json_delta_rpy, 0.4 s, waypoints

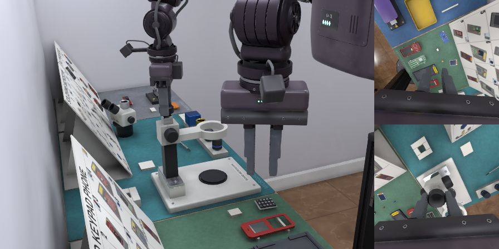R 482 -186 246, 0 0 -100, -42 -91 0, 35. L 466 268 311, -1 0 -100, 88 -47 0, 20. Base. Camera 719 718 595, -28 -88 -39, -95 32 -4

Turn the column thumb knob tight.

{"right": {"position": {"x": -0.8, "y": 0.6, "z": 0.3}, "rotation": {"roll": 0.0, "pitch": 0.0, "yaw": -49.8}, "grip": 0.00}, "left": {"position": {"x": -0.1, "y": 0.2, "z": -0.3}}, "base": {"forward": 0.0, "left": 0.1, "turn_left": 0.0}}
